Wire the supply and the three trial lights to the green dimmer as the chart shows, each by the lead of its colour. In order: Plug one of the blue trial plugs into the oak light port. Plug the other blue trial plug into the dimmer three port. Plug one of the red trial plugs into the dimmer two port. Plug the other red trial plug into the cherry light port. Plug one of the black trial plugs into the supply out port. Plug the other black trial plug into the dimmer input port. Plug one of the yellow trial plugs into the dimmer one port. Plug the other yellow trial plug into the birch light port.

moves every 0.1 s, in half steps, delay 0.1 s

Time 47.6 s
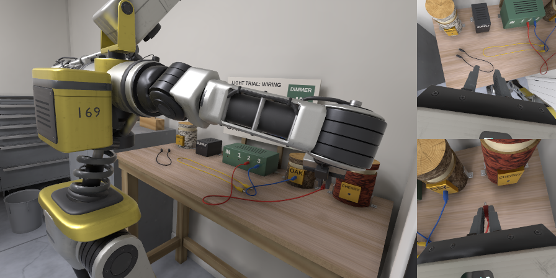C513 R603573420536582545578500437011e550516332 L445519504546586521541500409033e352497497

R567536498
R546534517498504499500
R526524519e510516529
R510510513e506504515
R503502505
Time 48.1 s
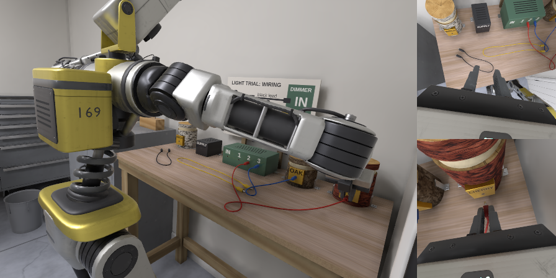C513 R616580420538582542574500433011e552521340 L445519504546586521541500409033e352498497

hold
hold
R502496504
R502494507499498502500
R504496508
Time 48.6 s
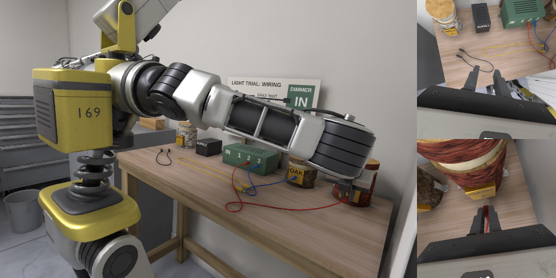C513 R617580421538582542575500433011e553522341 L445519504546586521541500409033e352498497

R506498508
R508500509
R509500510
R511500512
R513500513
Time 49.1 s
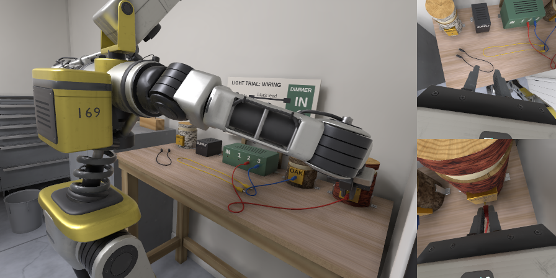C513 R618580423537583542575500434011e554523344 L445519504546586521541500409033e352498497

R513500516
R516500518
R518498523
R521498525
R519498527 L503502503
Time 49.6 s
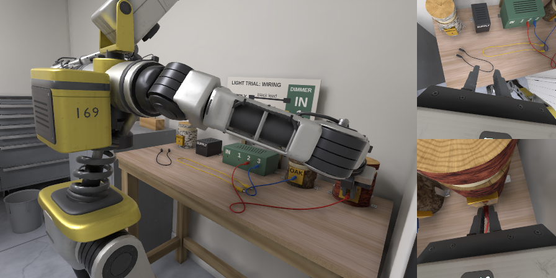C513 R620580424536584540575500434011e555525348 L444519504546586521541500409033e352498497

R515498520
R508500512
R502500504
R500498503
R500498503504500498500 L502500501
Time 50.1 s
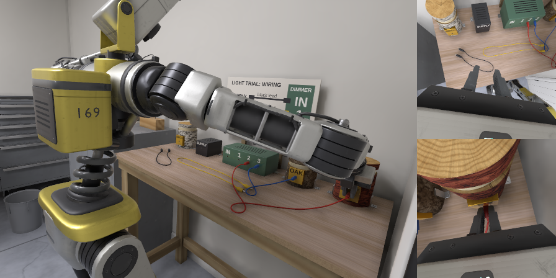C513 R620580424537583541575500434011e554524347 L445519504546586521541500409033e352498497

hold
hold
R502498504501500498521
hold
hold
hold
